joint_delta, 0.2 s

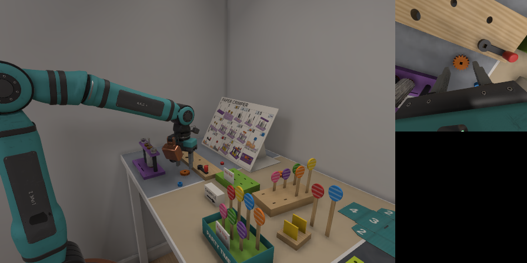R joints 9 -5 118 0 68 157, 571 -82 846, 0 0 -100, 24 -97 0, 53. Base. Camera -48 -721 1281, 71 63 -31, 66 -75 -4

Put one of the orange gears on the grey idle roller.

R500505510500485500500
